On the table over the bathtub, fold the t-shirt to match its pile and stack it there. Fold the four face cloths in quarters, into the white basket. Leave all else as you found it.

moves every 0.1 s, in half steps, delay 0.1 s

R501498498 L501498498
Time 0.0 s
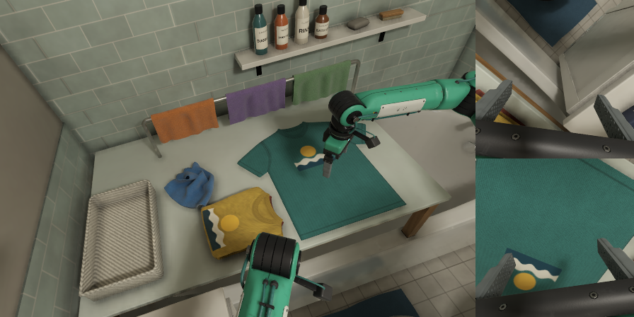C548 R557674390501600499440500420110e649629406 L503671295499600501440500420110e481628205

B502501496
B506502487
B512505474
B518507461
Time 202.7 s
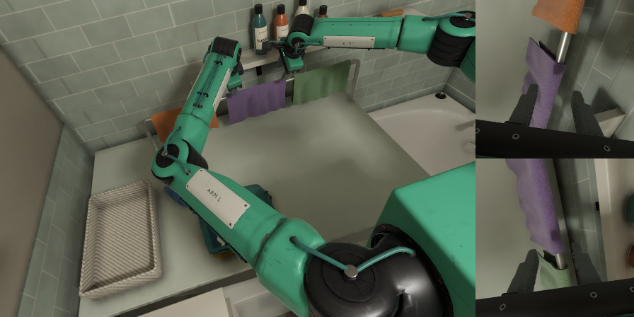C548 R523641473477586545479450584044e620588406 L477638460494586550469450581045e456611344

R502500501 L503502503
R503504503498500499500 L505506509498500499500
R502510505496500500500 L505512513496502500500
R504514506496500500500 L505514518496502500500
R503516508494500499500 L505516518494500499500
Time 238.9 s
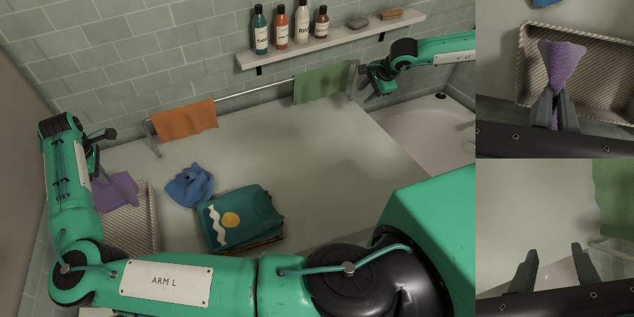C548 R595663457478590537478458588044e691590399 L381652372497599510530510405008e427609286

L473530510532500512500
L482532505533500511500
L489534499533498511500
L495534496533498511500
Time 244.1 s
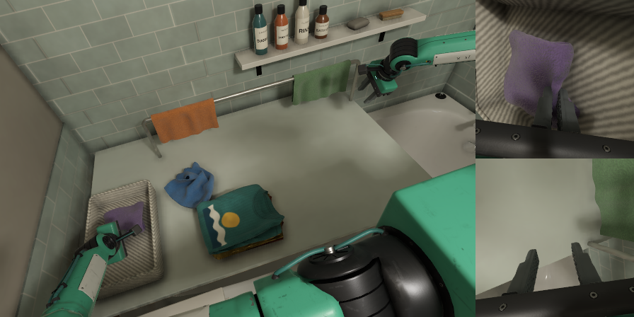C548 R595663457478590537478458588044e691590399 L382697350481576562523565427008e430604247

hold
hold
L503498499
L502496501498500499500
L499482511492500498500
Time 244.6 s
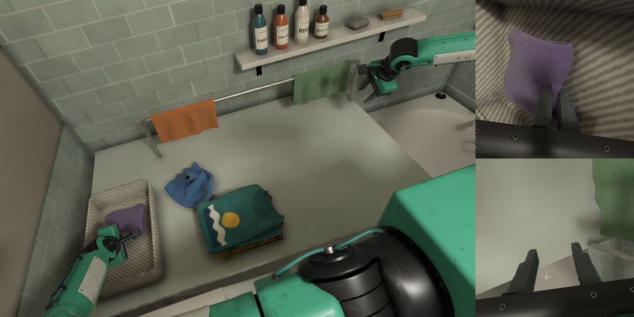C548 R595663457478590537478458588044e690590399 L382697350482576562523564427008e430604247

L495462524485500495500
L492440536477500494500
L492424542469498490500
L493416539467498489500
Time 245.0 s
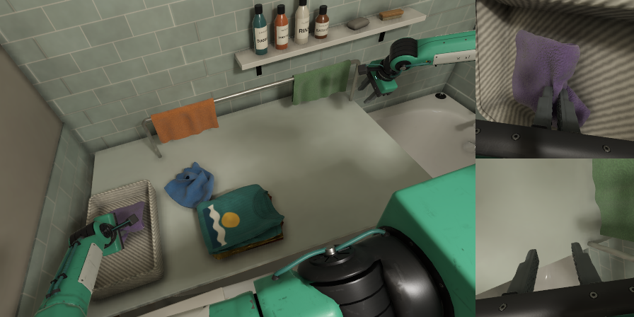C548 R595663457478590537478458588044e690590399 L381686357485587548526550417008e429608252

L497410531465500490500e490522566
L502406525467500491500e490518575
L505402522467500489500e494516581
L512412517466500489500e497512589
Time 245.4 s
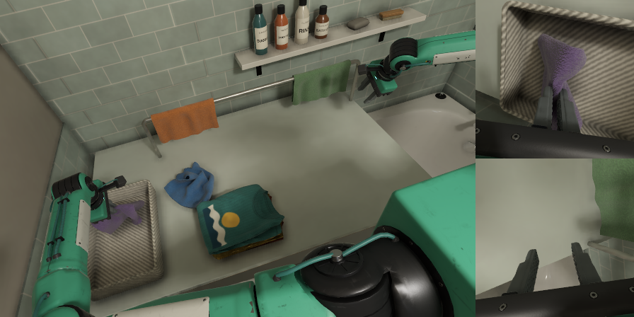C548 R595663457478590537478458588044e690590399 L380669363491596528529529409007e427611266

L521420516467500489500e497504593
L545434516475502493500e499496564
L571446517482504496500
L589460517486504496500
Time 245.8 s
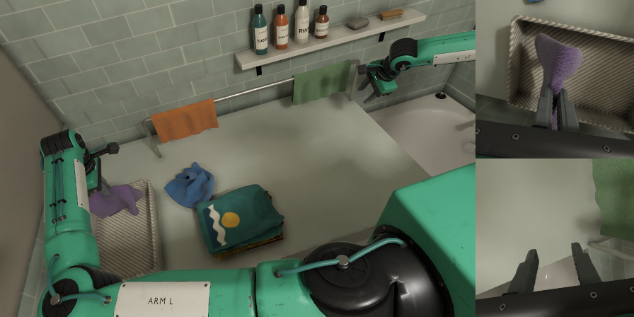C548 R595663457478590537477458588044e691590399 L389652368498600507529507405007e427611278

L597474518491504496500
L598484521493504497500
L600490522493504497500
L602494523496504498500
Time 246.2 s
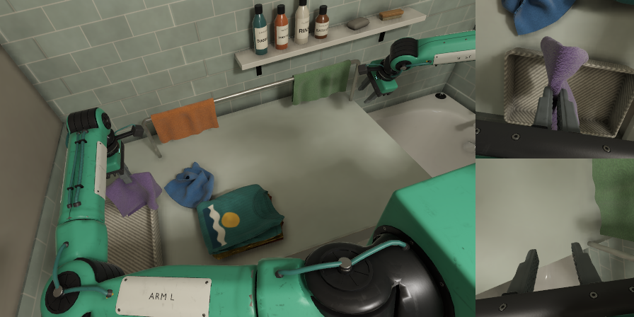C548 R595663457478590537478458588044e691590399 L407648371499600501527501404007e427611281

L602496523498504499500e502504519
L601498520498506499500e503502523
L602498523500506500500
L602498523501506498500
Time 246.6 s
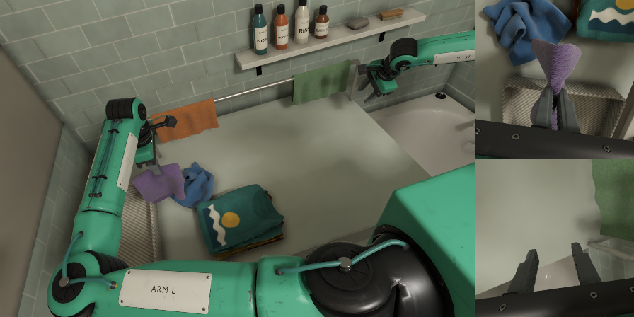C548 R595663457478590537478458588044e691590399 L428648376499600500523500403007e428612285

L600498522499506497500
L600498522498506499500
L600498522500506500500
L600498522501506498500
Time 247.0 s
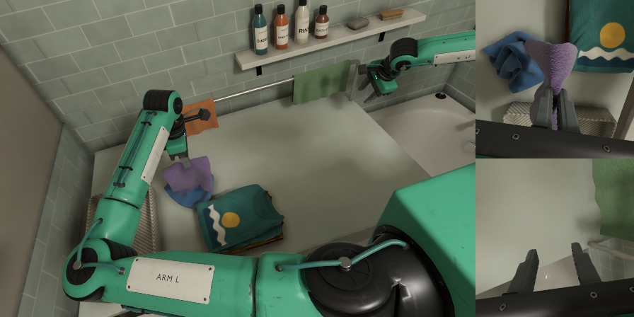C548 R595663457478590537478458588044e691590399 L453648382499600500519500402007e429615294

L600498522501506498500e515510558
L600498522500506500500e519506564
L600496522500506500500e520490566
L600498522498506499500e519486564
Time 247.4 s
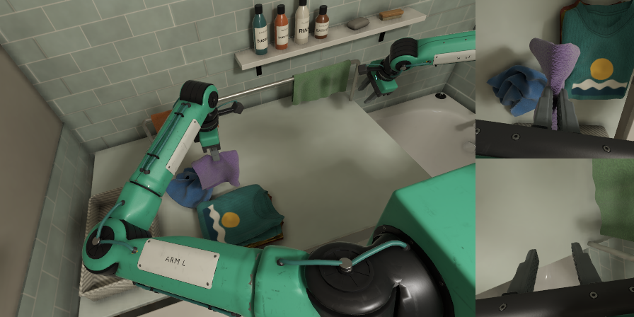C548 R595663457478590537478458588044e691590399 L472648386499600500515500401007e433616306

L598498521500506500500
L599502519501506498500e530496569
L597508518501504498500e533490568
L596514520500504500500e535500567
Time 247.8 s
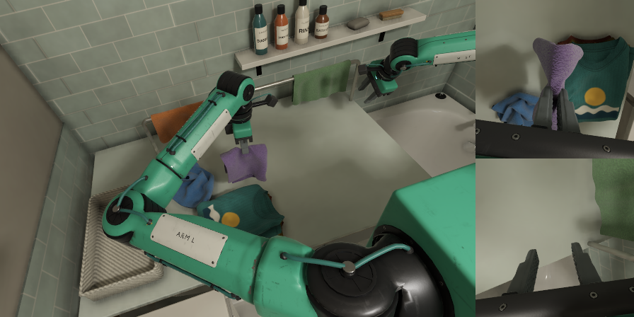C548 R596663457478590537478458588044e691590399 L493649391500600500512500401007e439614320

L596520520500506500500e543510570
L595524519501506498500
L595528517501506498500
L594530517500506500500
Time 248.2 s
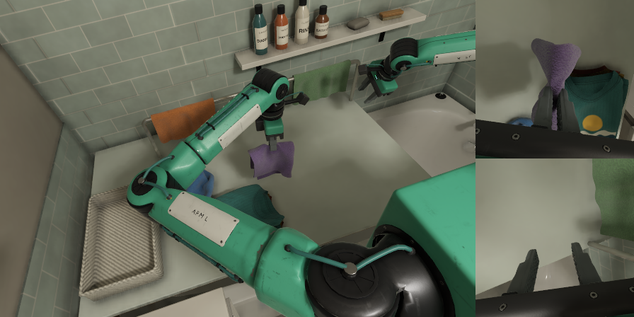C548 R596663457478590537478458588044e691590399 L514654395500600500508500400007e449617334

L589530517500506500500
L571524513
L549516507
L523506502501502498500
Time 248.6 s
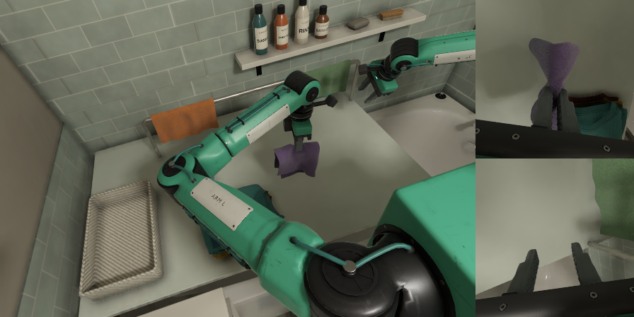C548 R596663457478590537478458588044e691590399 L532660399500600500505500400007e459621344

hold
hold
hold
hold
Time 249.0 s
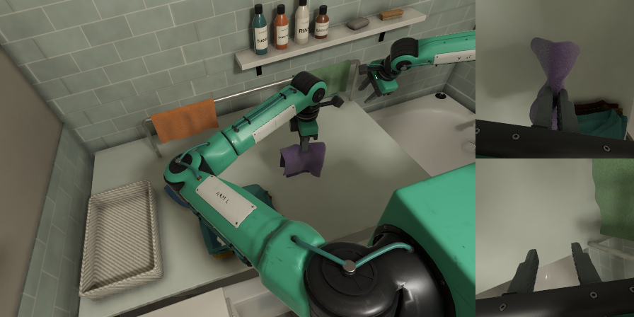C548 R596663457478590537478458588044e691590399 L533660399500600500505500400007e459621345

hold
L497500497
hold
L497500497
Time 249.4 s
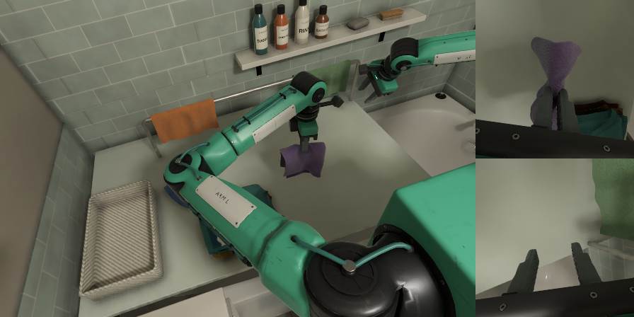C548 R596663457478590537478458588044e691590399 L533660399500600500505500400007e459621344

hold
hold
hold
hold
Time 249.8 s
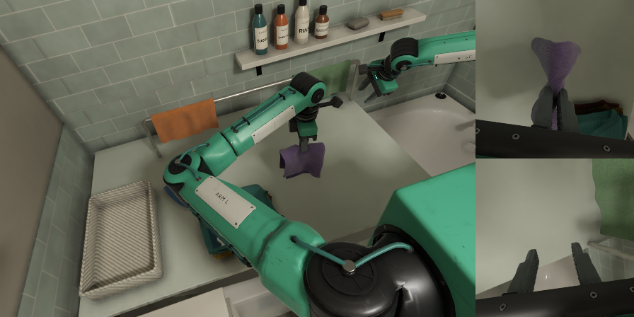C548 R596663457478590537478458588044e691590399 L533661399500600500505500400007e459621344

hold
hold
hold
hold
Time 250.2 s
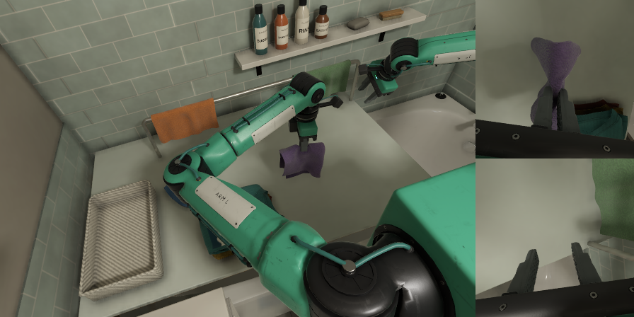C548 R596663457478590537478458588044e691590399 L533661399500600500505500400007e459621344

hold
hold
hold
hold
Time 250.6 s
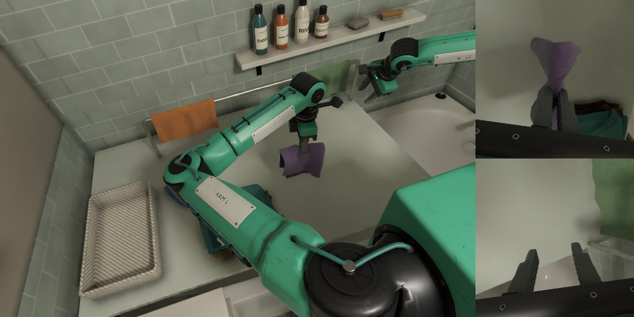C548 R596663457478590537478458588044e691590399 L533661399500600500505500400007e459621344

hold
hold
hold
hold
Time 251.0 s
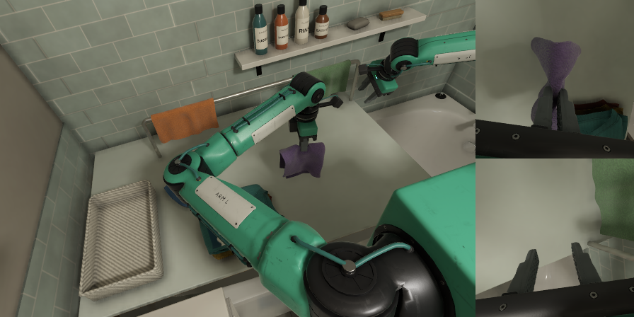C548 R596663457478590537478458588044e691590399 L533661399500600500505500400007e459621344

hold
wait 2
L506500507506502501500
L516504518513504501500
L525510527518506499500e514498513
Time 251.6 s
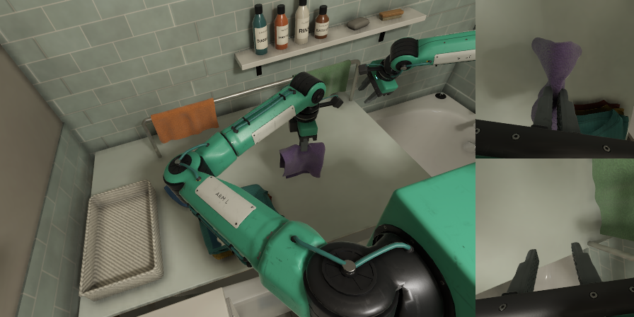C548 R596663457478590537478458588044e691590399 L534661400500600503504503400007e460622345

L529516533524508500500e513504510
L530522531530508501500
L526528525535508501500
L516534514538508500500
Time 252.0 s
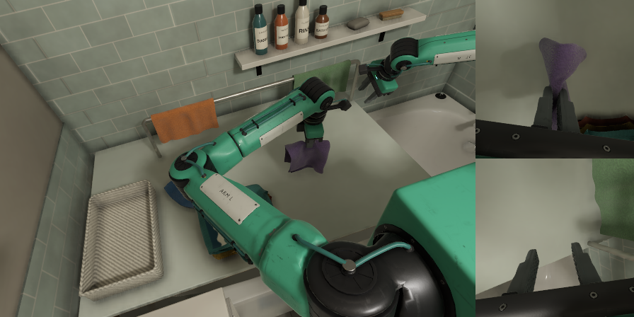C548 R596663457478590537478458588044e691590399 L540665407500598521499521402007e462624346

L505536503536506499500
L502538492532502497500
L500540485529502498500
L500538480529500500500
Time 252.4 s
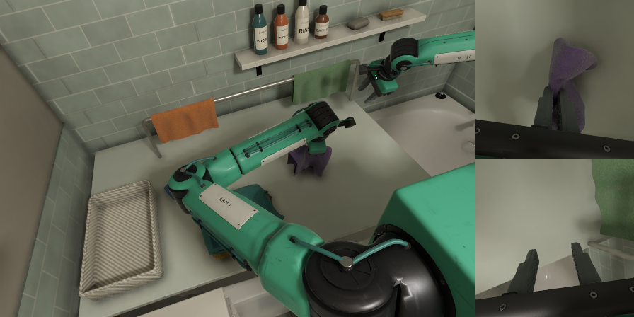C548 R596663457478590537478458588044e691590399 L541674408502589545496545411007e458632339

L499538478527500499500
L498538475521500498500e493556457
L498538471512500499500e499568453
L500534467509500500500e504568453
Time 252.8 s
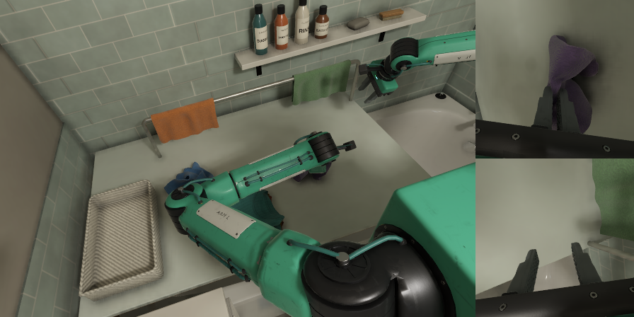C548 R596663457478590537478458588044e691590399 L541684403503580559496559420007e456644330

L498532466509500500500e504562449
L497532463509500500500e505558447
L498530462507500499500e505554445
L499530460504500500500e506548448
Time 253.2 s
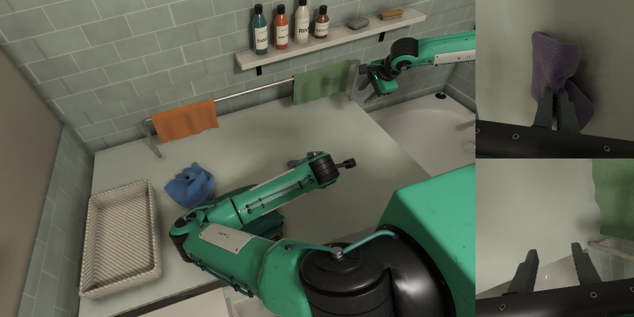C548 R596663457478590537478458588044e691590399 L541690396503577563496563423007e456657319

L499528458e503536455
L499526458e503532455
L499524455e505534452
L498520453e501524454
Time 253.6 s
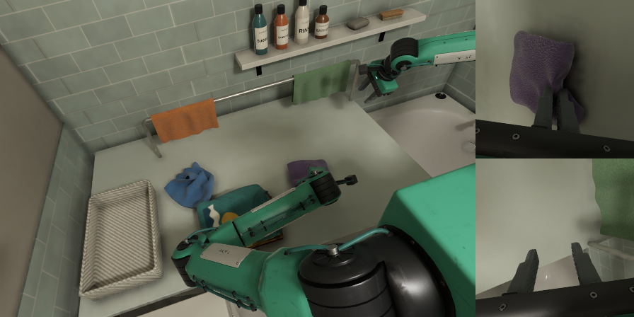C548 R596663457478590537478458588044e691590399 L541696388503577564496564423007e457664308

L498516453
L500510462
L499506473
L500502487
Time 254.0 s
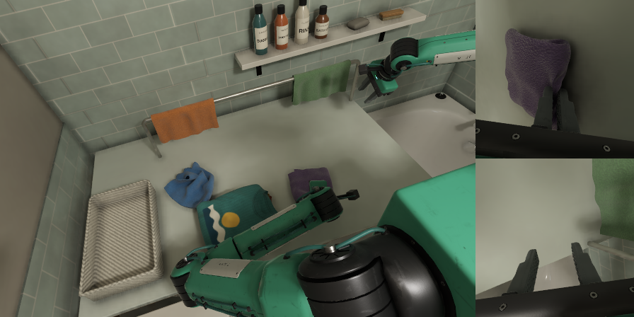C548 R596663457478590537478458588044e691590399 L540700378503576564496564424007e456666301

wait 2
L499500497
hold
L499502497
hold
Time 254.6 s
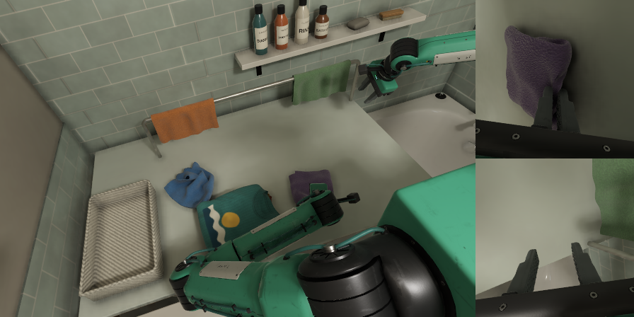C548 R596663457478590537478458588044e690590399 L540700378503576564496564424007e456666301

hold
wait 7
L501500498500500500513
hold
hold
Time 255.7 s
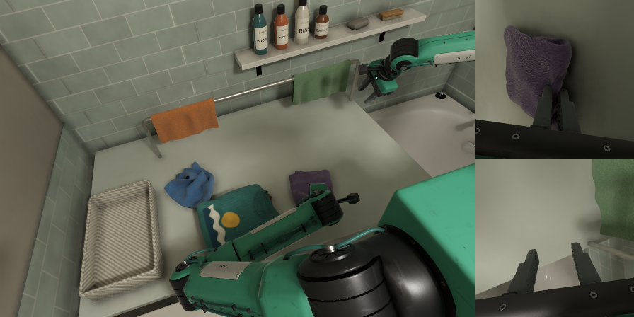C548 R596663457478590537478458588044e691590399 L540700378503577564496564424020e456667301

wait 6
L501496498
hold
hold
R496500494499500497500 L500482487
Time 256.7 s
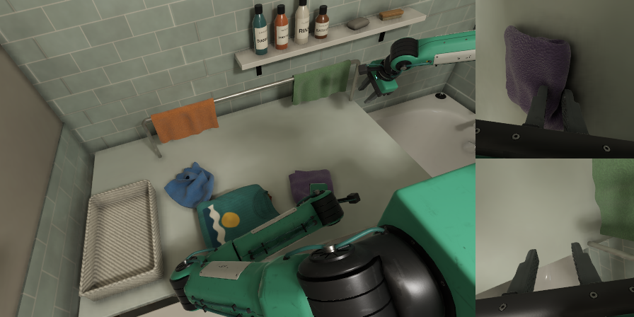C548 R596663457478590537478458588044e691590399 L540700378503577564496564424020e456667301

R492504490498500495500 L501464474498500499503
R478508477494502493500 L491448472493506501500e481472513
R463514465489504491496 L481438478485512504500e470454526
R447518453487506490500 L474438486479516503500e468444527
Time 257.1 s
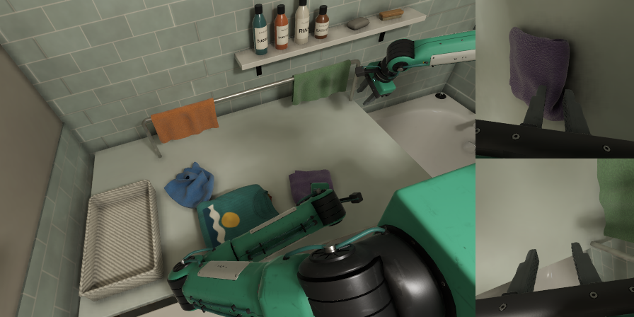C548 R591665453483593533477464590040e685590402 L538690373505580560492560420023e452661303

R437520445489508491500 L469448490476516504504e466442522
R435520440489508491500 L467456491476516504500e468444516
R436518438489508491496 L465460490477518503503
R438520439489508491500 L462462491476518504500
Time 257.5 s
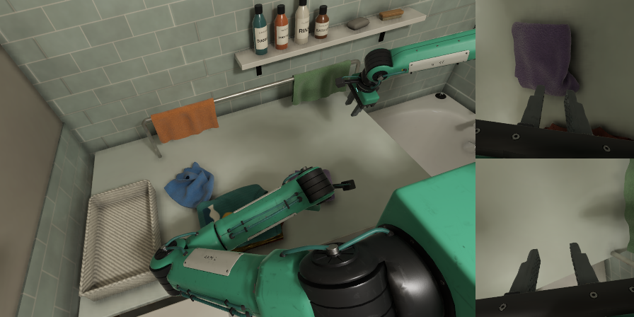C548 R579669443491596526479472594036e669589407 L532681371508588546481547413030e445649306

R438522439488508492500e421506514 L459462492476518504500
R444524444491506496500 L458464492481524507500
R452524447492506498500 L453468492488532508500
R455522449492506498500 L450470495490534508500
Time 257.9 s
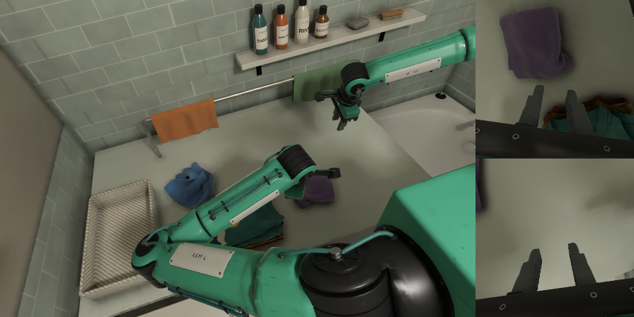C548 R566674431497598519483480597036e655591409 L523673370510595530465532412030e439639305

R457522450494506499497 L449470496490534508500
R455524453493506501500 L447470500491532509500
R457526454493506501500 L442472502491534509503
R462526454492506498500 L438472505491534509500
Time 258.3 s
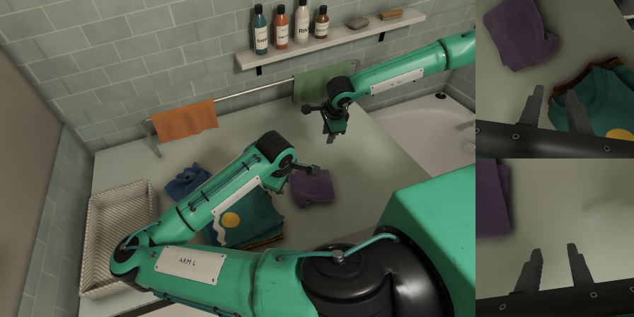C548 R556680420498599514488486598033e644595410 L511667370510597521442523422030e434630300

R464524455494506499500 L438474507491534509500
R465524457493506501500 L435476508491534509500
R466524458493506501500 L430478510491534509500
R468526459492506498497 L429480511491534509500
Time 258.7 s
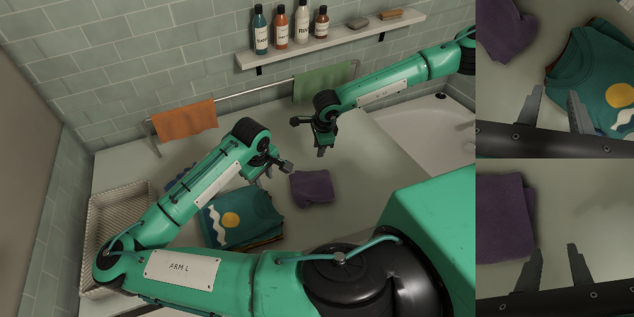C548 R546686410499600508493492599033e635600410 L494661372508599511420513441033e432624296

R472526461492506498500e459520494 L426482512491532511500e495474497
R475526464493506501500 L423484513491532511500
R478524466493506501500 L423486513491532509500
R486520474496504500500 L438492511492526507500
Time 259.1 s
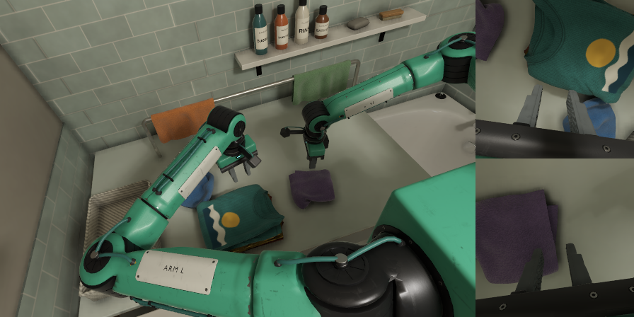C548 R540692402500600502498498600030e628605409 L477658375502600502408503462033e430619295

R490512482497504501500 L457494507496518505500
R498506490497502501500 L480496504498510504500
R502500496
hold
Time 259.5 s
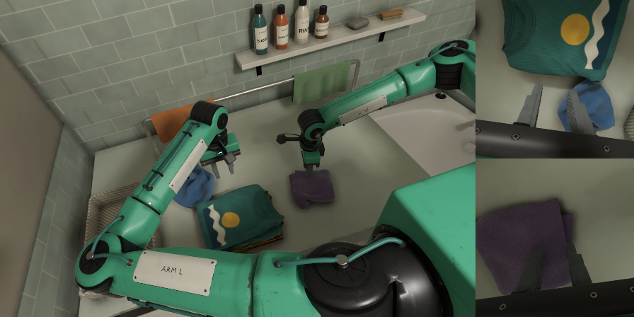C548 R539694400500600500499500600030e626607408 L471658377500600500405500470033e430618295

hold
hold
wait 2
R504498500 L505498498
hold
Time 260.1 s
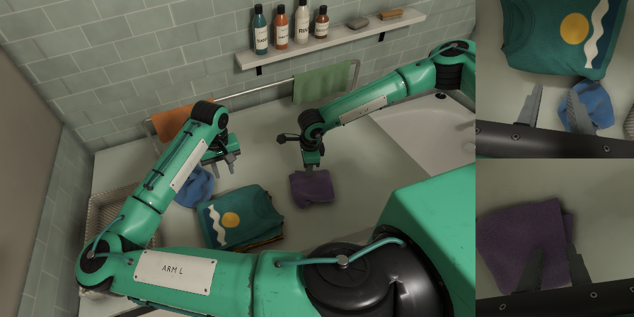C548 R539694400500600500499500600030e626607408 L471658377500600500405500470033e430619295

hold
L503496499
hold
R504502500
R507510499
R511520496500500500497
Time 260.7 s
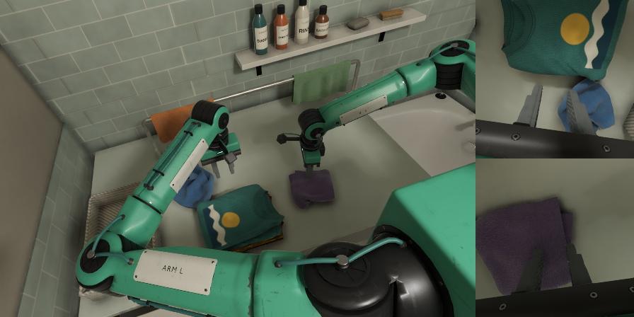C548 R539695400500600500499500600030e627607408 L472658377500600500405500470033e430619295

R511528494
R512528497
R510522498
R508512497
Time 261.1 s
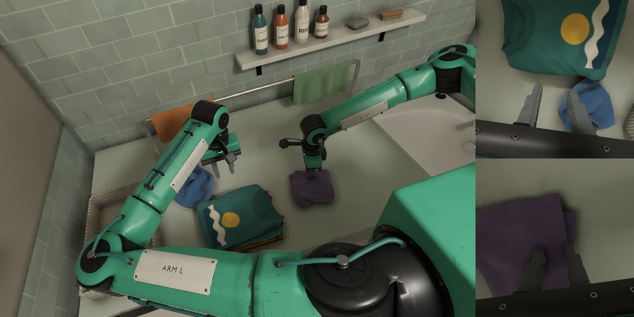C548 R541701399500600500499500600027e627610408 L472658377500600500405500470033e430619295

R505504498
hold
hold
R503500499
R503502499
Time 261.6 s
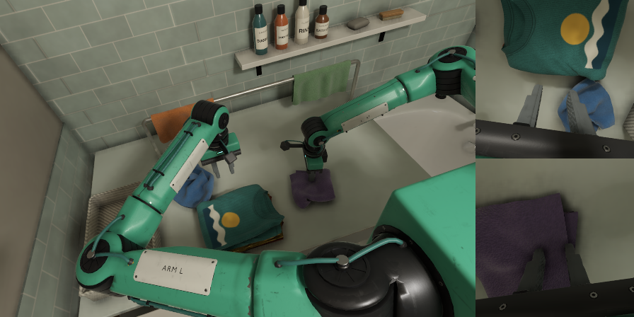C548 R541702399500600500499500600027e628611408 L472658377500600500405500470033e430619295

hold
hold
R503502499
hold
hold
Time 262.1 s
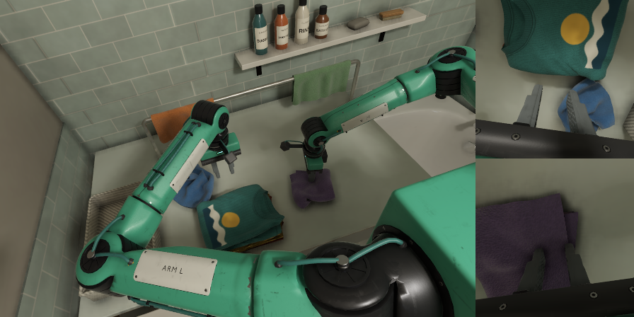C548 R541702399500600500499500600027e628611408 L472658377500600500405500470033e430619295

R503502499
R503502499502500501493
R503502499
R503502499500500500500
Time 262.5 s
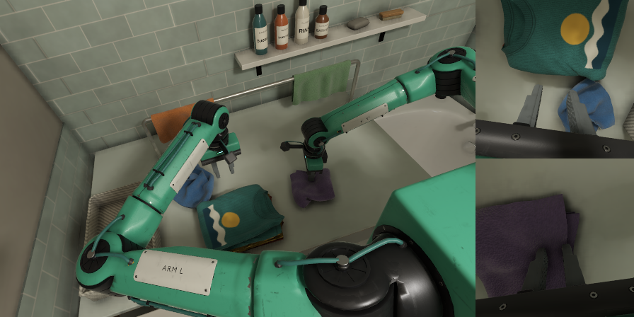C548 R541702399500600500499500600021e628611408 L472658377500600500405500470033e430619295

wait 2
R503502499
R503502499500500500493 L503498499
hold
R503504499
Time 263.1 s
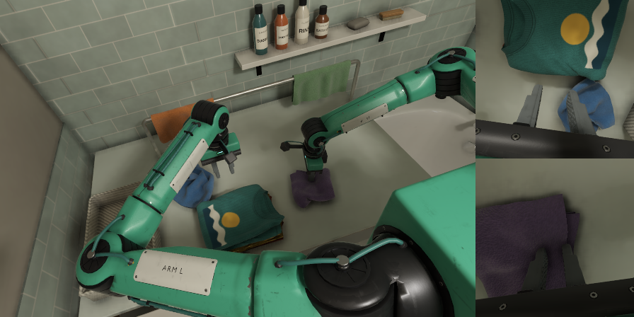C548 R541703399500600500499500600014e628611408 L472658377500600500405500470033e430619295

hold
R502502501502500501495
hold
R503502499500500500497
